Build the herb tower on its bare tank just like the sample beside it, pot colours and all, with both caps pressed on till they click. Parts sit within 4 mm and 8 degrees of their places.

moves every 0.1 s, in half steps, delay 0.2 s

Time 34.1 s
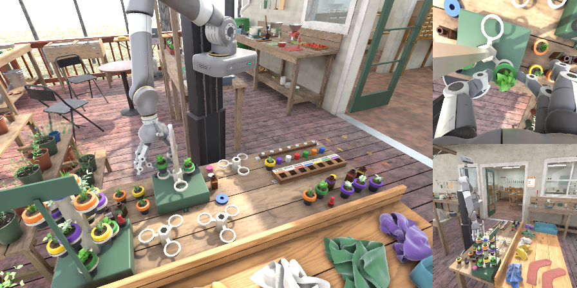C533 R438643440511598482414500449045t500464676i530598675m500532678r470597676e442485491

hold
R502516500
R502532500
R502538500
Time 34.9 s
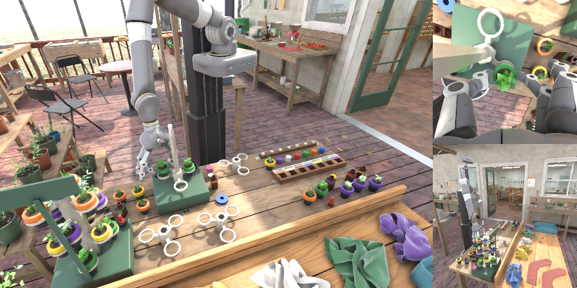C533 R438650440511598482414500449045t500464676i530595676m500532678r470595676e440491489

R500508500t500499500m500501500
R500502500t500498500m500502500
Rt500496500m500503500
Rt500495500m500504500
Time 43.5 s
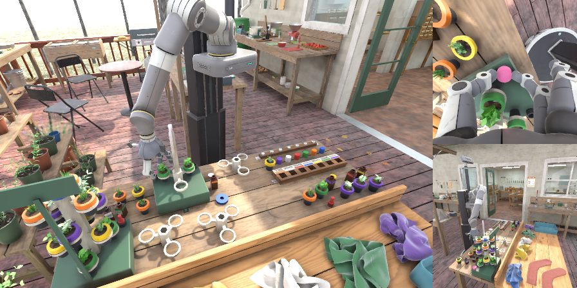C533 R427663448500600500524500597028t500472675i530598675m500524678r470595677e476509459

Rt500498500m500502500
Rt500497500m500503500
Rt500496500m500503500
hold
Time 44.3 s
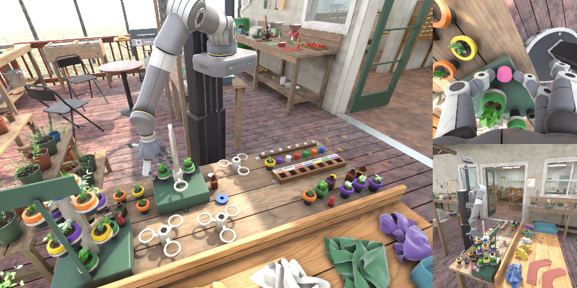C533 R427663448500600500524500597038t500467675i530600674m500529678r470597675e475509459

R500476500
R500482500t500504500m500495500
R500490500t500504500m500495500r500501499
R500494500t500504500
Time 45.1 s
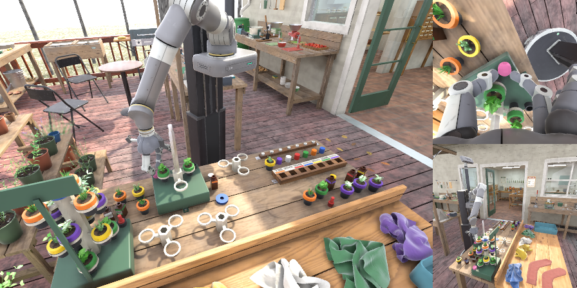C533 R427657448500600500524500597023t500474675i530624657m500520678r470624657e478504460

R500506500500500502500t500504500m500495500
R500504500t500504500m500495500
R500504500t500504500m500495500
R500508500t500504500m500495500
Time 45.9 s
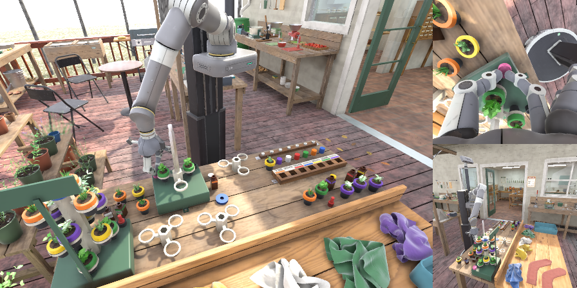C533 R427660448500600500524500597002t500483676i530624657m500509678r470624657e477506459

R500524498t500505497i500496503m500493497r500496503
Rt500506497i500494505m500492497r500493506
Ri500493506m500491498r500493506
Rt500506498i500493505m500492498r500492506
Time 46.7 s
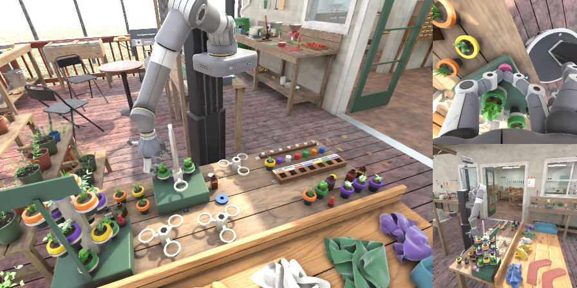C533 R427661447499600499524501597000t500485675i530615664m500504675r470614665e476506459

R502440509502498499500t500473501i500511492m500536503r500512490
R509422523500496498500t500474501i500510492m500534502
R524424551500488498500i500506495m500521500
R545434575499478496500t500491499e493406552
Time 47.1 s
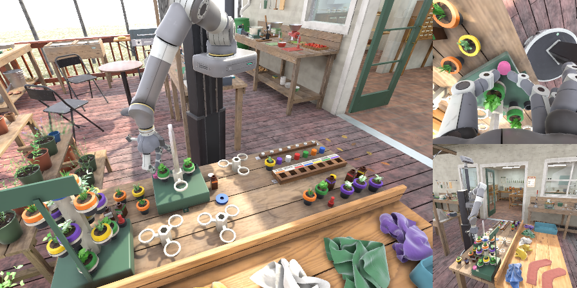C533 R427654448500600500524500597026t500473676i530619662m500522678r470618662e479501460

R578454573500472494500e493414552
R605472557501468494500e508434541
R625488529501468494500e527456525
R630500508501470494500e539474510
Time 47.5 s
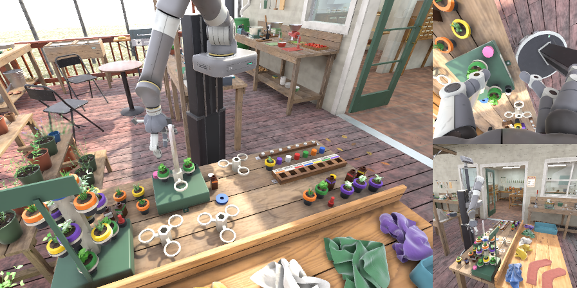C533 R438639462502600499509501600063t500456676i530625657m500542678r470624657e479481470

R633506494503470495500e550486498
R631508486501472496500e558492492
R632510478501474496500e567500486
R631510473501472496500
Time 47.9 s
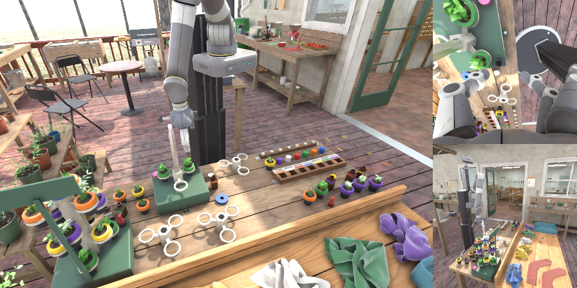C533 R466638465506600501485500599064t500455676i530625657m500543678r470624657e487474474

R628510468501472496500
R628510466501474496500
R629510464501474496500
R627510462501474496500
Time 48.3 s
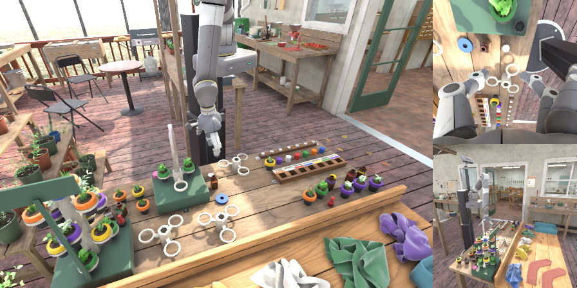C533 R495640460508600503464500593064t500455676i530625657m500543678r470624657e504475471

R625512461503474497500
R626512460501474496500
R626512460501474496500
R624512459500476498500
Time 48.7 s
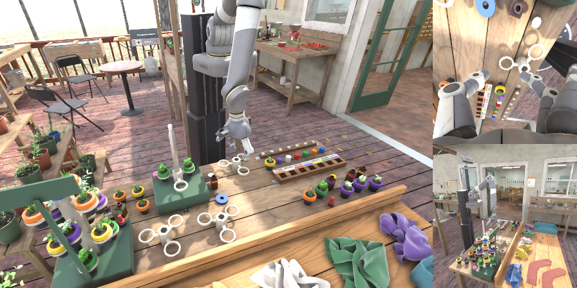C533 R524643452509599507446499584064t500455676i530625657m500543678r470624657e531479473

R626512458500476498500
R626514458501474496500
R624514459501474496500e558546515
R624514459500474498500e553552511
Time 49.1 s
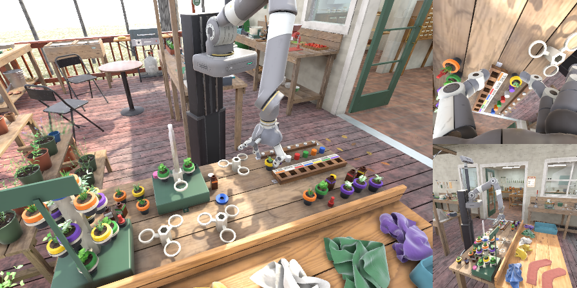C533 R552646443509599510431499572064t500455676i530625657m500543678r470624657e553488478

R624516457500474498500e551560511
R624520457501476496500
R617526459501476496500
R604532462501478496500
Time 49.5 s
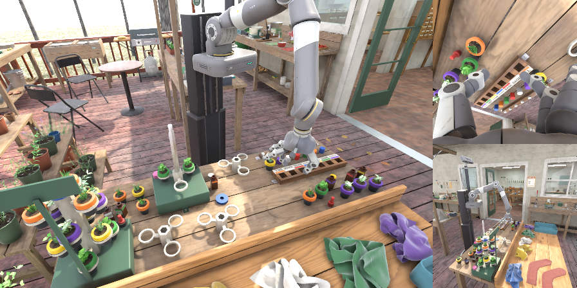C533 R581649434507599513417499556064t500455676i530625657m500543678r470624657e566500482

R575540473500486498500
R543540484499492498500
R518524492
R503508497
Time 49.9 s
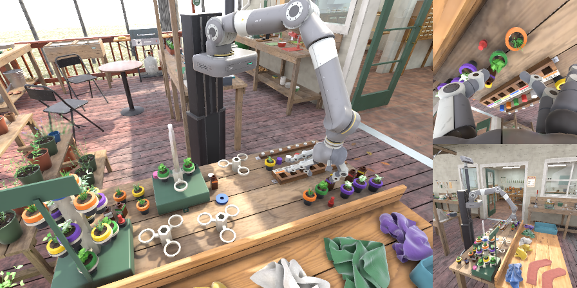C533 R603656427506598516409498542064t500455676i530625657m500543678r470624657e573519482

hold
hold
hold
hold
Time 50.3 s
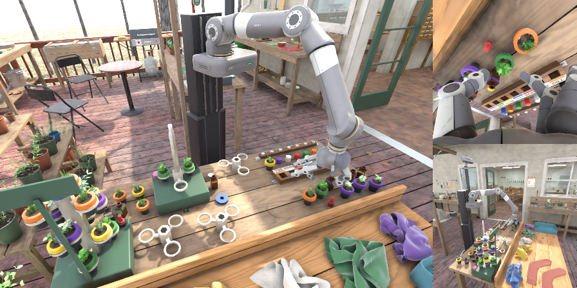C533 R606660427507599516409500541064t500455676i530625657m500543678r470624657e573523481

R498498500
R499498498
R499500498
R498500500
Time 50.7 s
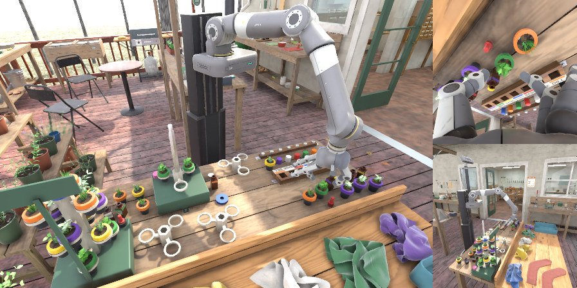C533 R606659426507599516409500541064t500455676i530625657m500543678r470624657e573522481

hold
hold
R500522500
R498544500
R498550500
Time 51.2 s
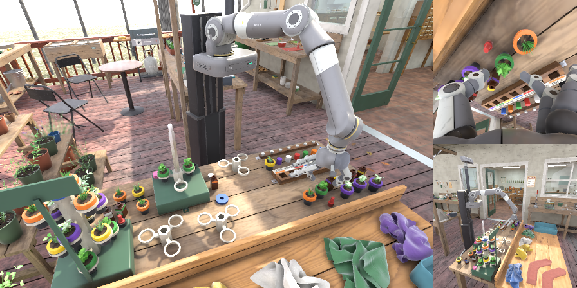C533 R606659426507599515409500541064t500455676i530625657m500543678r470624657e573522481

R500542500t500504500m500496500
R500528502t500505500m500495500
R500514502m500495500
R500506500t500505500m500495500
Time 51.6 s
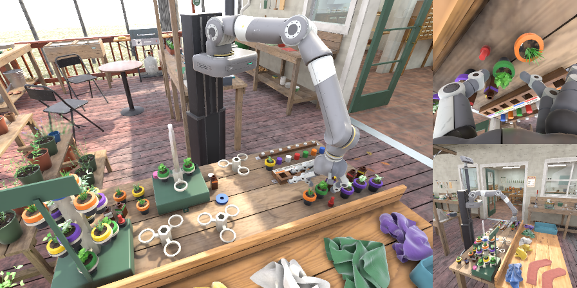C533 R605669426507599516409500541064t500455676i530625657m500542678r470624657e573531479

R500504500t500505500m500495500
R500502500t500505500m500495500
Rt500505500m500495500
Rt500505500m500495500
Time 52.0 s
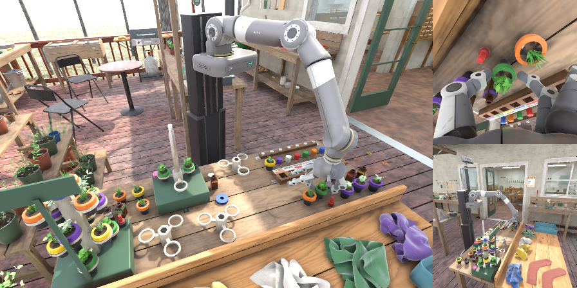C533 R605671426507599516409500541052t500461676i530625657m500536678r470624657e572533479

Rt500502500i500499501m500496499r500500501
Rt500505499i500494505m500490498r500496504
Rt500509498i500493506m500485496r500493506
Ri500493506m500485496r500493506
Rt500511497i500492506m500484495r500492506
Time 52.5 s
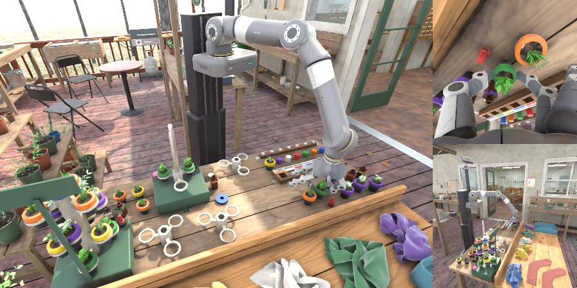C533 R605671426507599515409500541046t500464676i530622659m500533678r470623659e572533479

R501500502i500492506m500484496r500492506
Ri500492506r500492506
R500500500i500492505r500492505
Ri500492505r500492505
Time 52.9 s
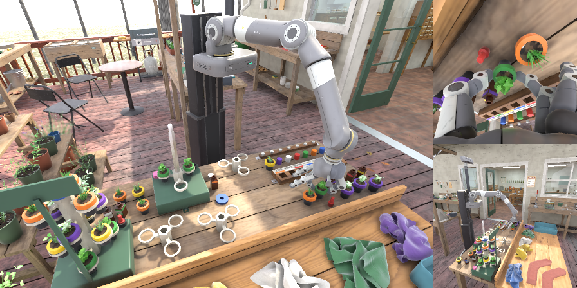C533 R605671426507599516409500541045t500464676i530613667m500532678r470613666e572533479

R498488500t500510498r500492505
R500464500i500494504r500492504
R493442504500498500500
R479432509502496500500
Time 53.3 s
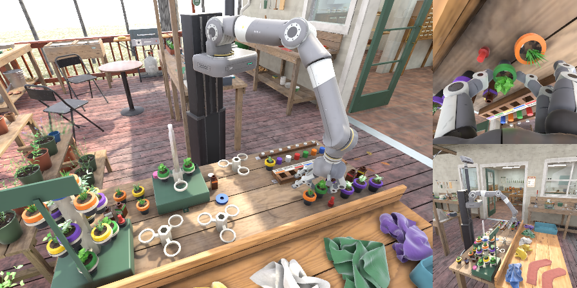C533 R605670426507599516409500541045t500465676i530604672m500532678r470604672e573532479

R452434519502492500500i500500499r500495502
R418444531500486500500
R392456535500482500500
R380466527502482500500i500496502
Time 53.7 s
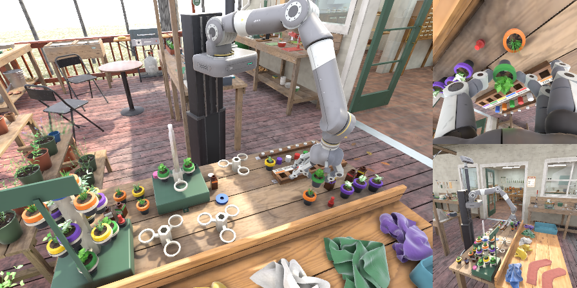C533 R597655429506599516407500537045t500464676i530600674m500532678r470597675e572516481

R373474511502482500500i500494503
R370478498502482500500
R371480490501484502500
R370482484501484502500e430476468
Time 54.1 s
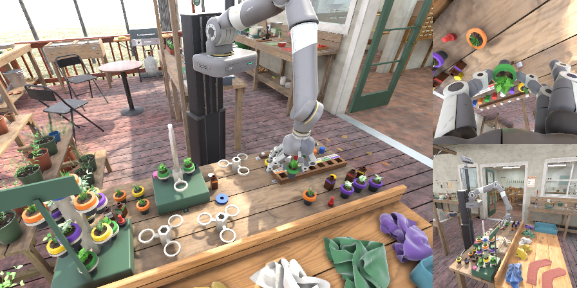C533 R570648434505599516403501523045t500464676i530597675m500532678r470595676e561499478

R372484478501484502500
R372484474502486500500
R374484474502486500500
R374486474501486502500
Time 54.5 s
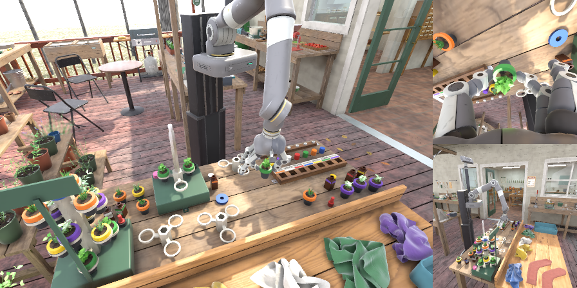C533 R542644429502599517401500511045t500464676i530596676m500532678r470595676e545492471

R374486475500486502500
R372484476500486500500
R371484482500488500500
R371486486500488502500
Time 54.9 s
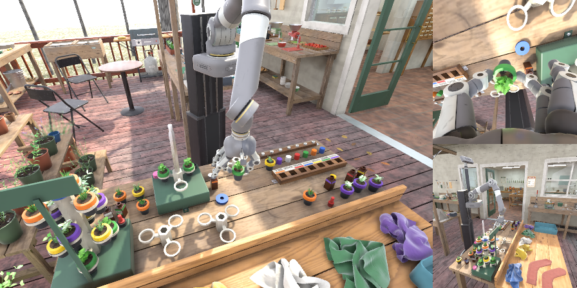C533 R513641424500598517400500500045t500464676i530596676m500532678r470595676e530491465

R372486490500490502500
R371488494500490500500
R374494499500492500500
R380504503500494502500e423510495
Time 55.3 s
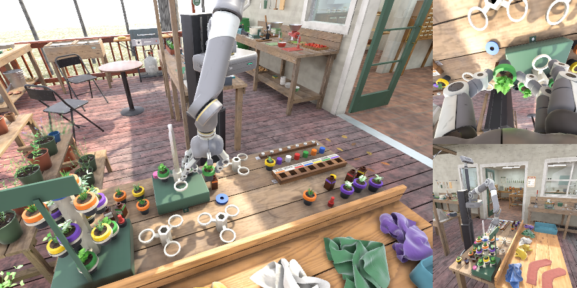C533 R484638420498598517400500491045t500464676i530596676m500532678r470595676e513490462

R406516503500494502500e436520492
R443530504e461528490
R475530502e482524491
R494514500e495512495
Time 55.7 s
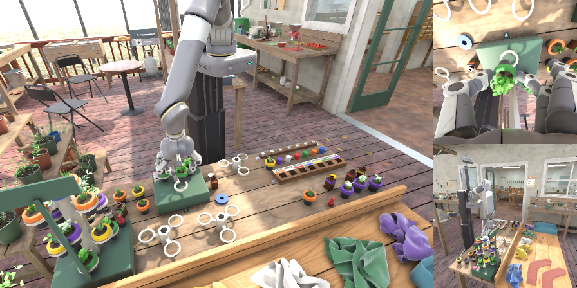C533 R461640421497598517401500486045t500464676i530596676m500532678r470595676e497493460

Re502502499
hold
hold
hold
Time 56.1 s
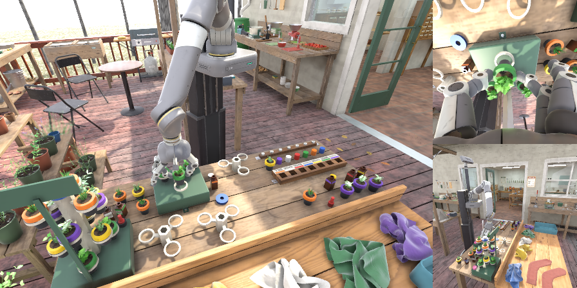C533 R459643421497598517401500486045t500464676i530596676m500532678r470595676e494497459

R500516498
R502532499
R502538500
R500534500
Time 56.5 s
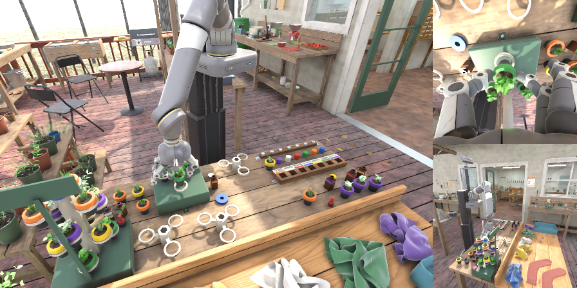C533 R459645421497598517401499486045t500464676i530596676m500532678r470595676e494498459

R500532502
R502528500t500508498i500499500m500488497
R502518500t500503499m500496499
Rt500499500i500501500m500501500
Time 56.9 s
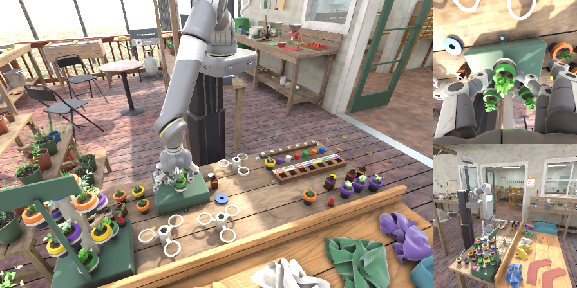C533 R459653421497598518401499486045t500464676i530596676m500532678r470595676e493504456

R498500500t500498500i500501500m500502500
R500500500500498498500t500497500m500503500
R500500500t500496500m500504500
R500500500500500500500t500492500i500514492m500508500r500514493
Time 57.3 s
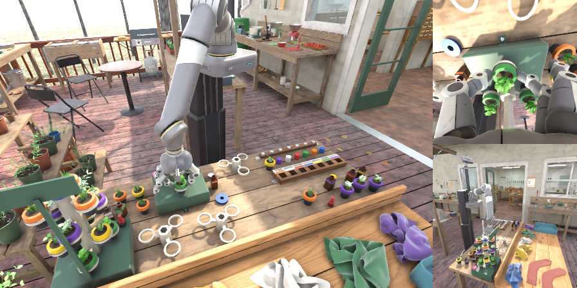C533 R459655421497598517401500486049t500463676i530596676m500535678r470595676e493506456

Rt500494500i500520488r500520489
Ri500520487r500522486
Ri500516489m500502500r500515489
R500488500t500505500i500512491m500495500r500512490
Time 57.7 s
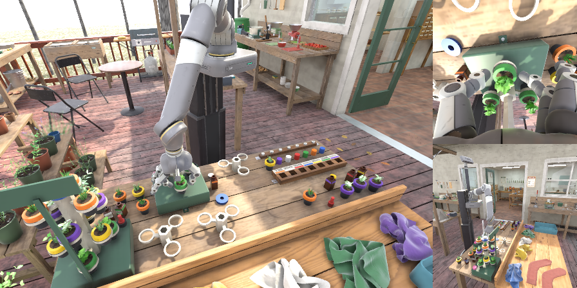C533 R459655421497598517401500485062t500457676i530610668m500542678r470610669e493506456

R500466500t500505500
R500448500m500495500
R502438500500502500500m500496499r500501499
R510442494502510500500t500505499i500499501m500492498r500497503
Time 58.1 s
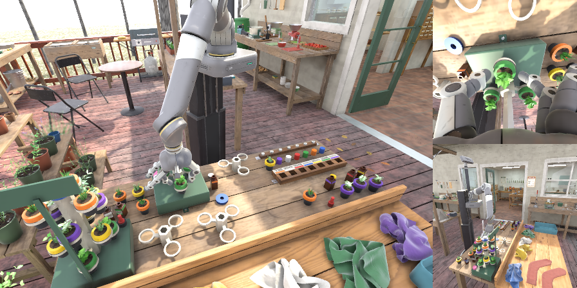C533 R459650420497598517401500485056t500459676i530624658m500539678r470623658e493503457

R525456482506520500500t500502500i500501499m500497500r500501500
R541476467510534501500t500501500m500501500
R555496454513548499500m500503501
R561506447515558498500i500502498
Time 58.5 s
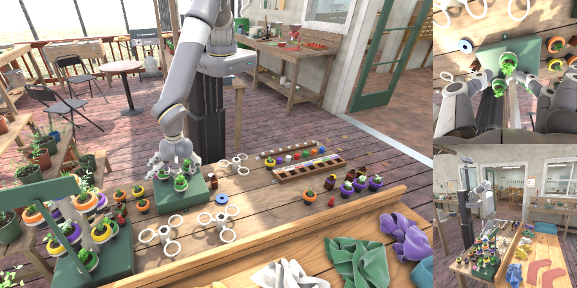C533 R463638418499598520400500497048t500463675i530623659m500533677r470624658e497496459

R557510444516564496500
R551510447514564493500
R544506457510564492500i500503497
R539500467508566492500
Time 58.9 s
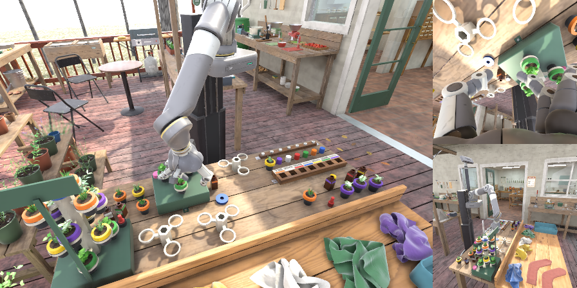C533 R476639406512595528409499542050t500462676i530622659m500536678r470625657e502508455

R537498474506566491500
R535500476504566491500
R535504476502566492500
R533512477502566492500
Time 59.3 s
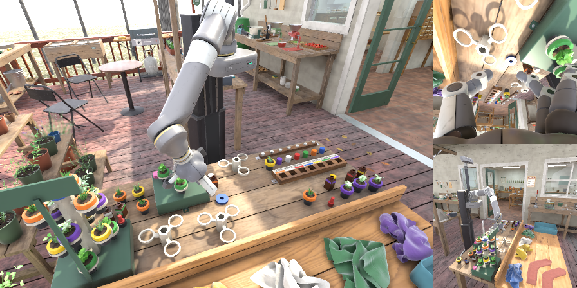C533 R486640399531592524441499581050t500462676i530622659m500536678r470625657e500516453

R531520477501566490500
R527534476501564490500
R522546477498558491500
R519554482498544493500
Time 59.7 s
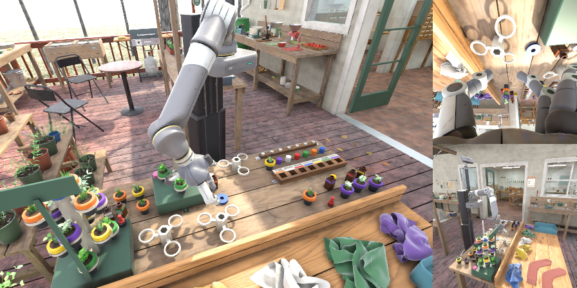C533 R494643393545589506489499599050t500462676i530622659m500536678r470625657e500515453

R511554490499526496500
R505542497499512498500
R500520500
hold
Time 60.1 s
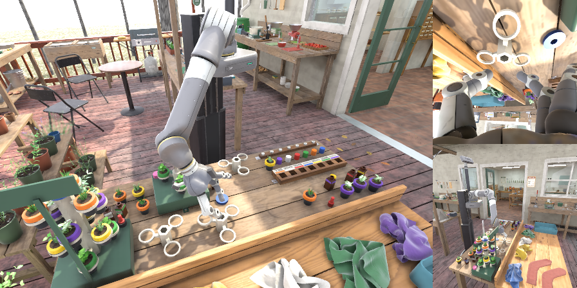C533 R497654389549587492518499598050t500462676i530622659m500536678r470625657e500521452

hold
hold
hold
R500524500
R500546500
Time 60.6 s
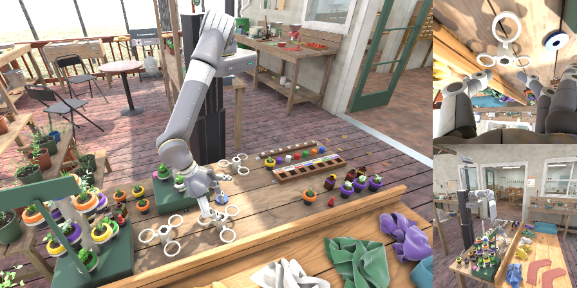C533 R497656389549587491518500598050t500462676i530622659m500536678r470625657e499523452

R500552500
R500542500t500504500i500502498m500496500
R501528502m500495500
R502514500t500504500m500495500
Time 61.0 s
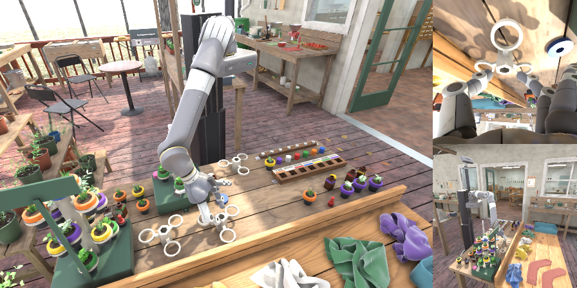C533 R497664389549587491518499598050t500462676i530622659m500536678r470625657e498530451

R500506500t500504500i500503497m500495500
R500504500t500504500m500495500
Rt500504500m500495500
R500500500t500504500m500495500
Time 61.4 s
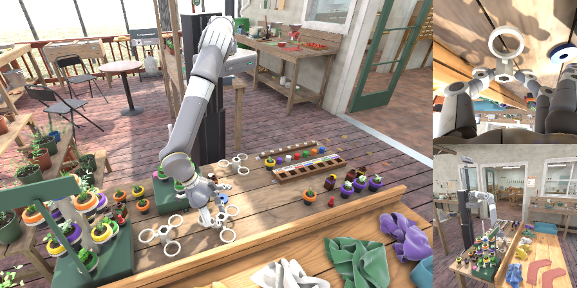C533 R497668389549587491518500598041t500466675i530621660m500530678r470625657e497534451

Rt500501500m500497499
Rt500506498i500501499m500489496r500496503
R500496500t500512496i500497502m500481493r500493506
R500476500t500514496i500494505m500479493r500493506
R500454500t500514496i500493505m500479493r500492506
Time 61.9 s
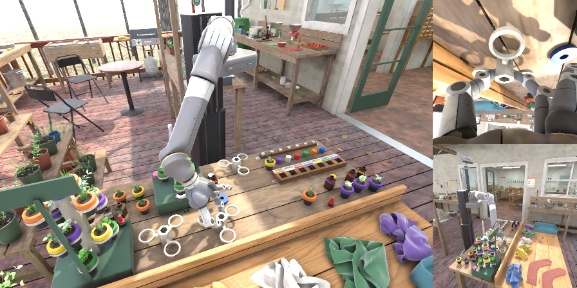C533 R497668389549587491518500598034t500469676i530620661m500527678r470624658e497534451

R495434503500498500500i500495503r500492506
R488418507500492500500i500496503r500492506
R476402513500482500500i500493504r500492505
R463392517500474500500i500493504r500492505
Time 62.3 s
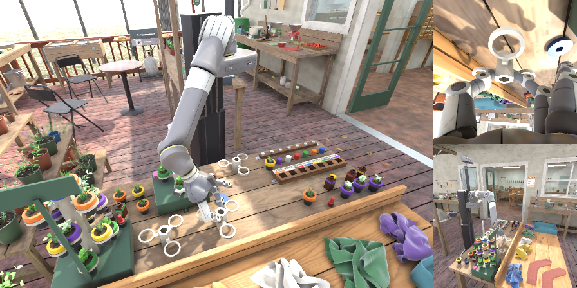C533 R497659390549587491518500598032t500470675i530611668m500526677r470614665e499525451

R451388521502468499500i500496502r500492505
R449388524502464499500i500495502r500492505
R448388526502462499500i500495503
R449388529502462499500i500494503
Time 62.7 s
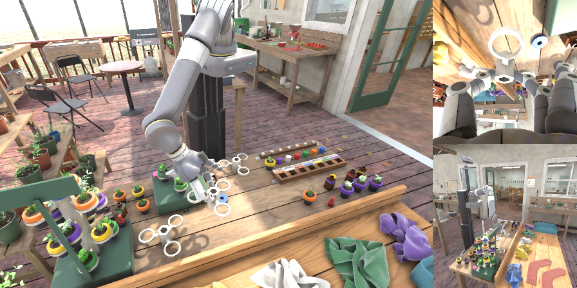C533 R490636393550587499500501600032t500470675i530604672m500526677r470605671e496510454

R449388530502462500500i500495503r500499500
R449388532502462500500
R451392539502462499500
R450396549502462499500i500499500r500497501
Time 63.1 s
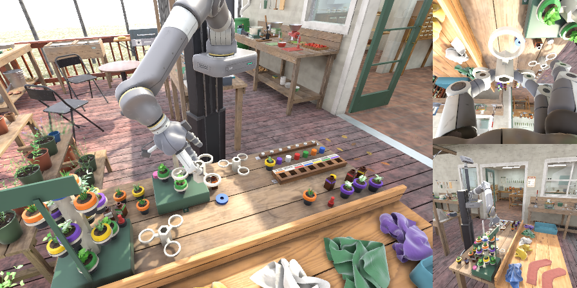C533 R478611400547587513472501596032t500470675i530598675m500526677r470599675e491497459

R449404561502464499500
R448414574502466499500
R448426584502466499500i500498500r500497501e483442543
R449438586502468500500e484444546
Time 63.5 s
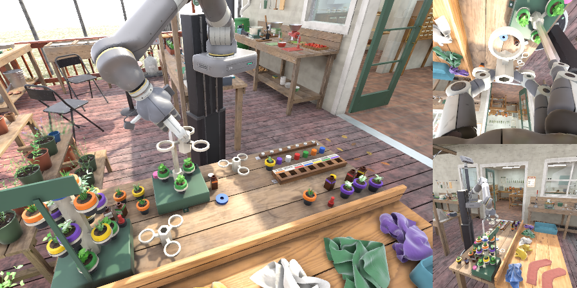C533 R467588410542587526447501585032t500470675i530596676m500526677r470597675e488485466

R455458579502474500500
R463480565502480499500
R475508543502486499500
R486528521502492500500
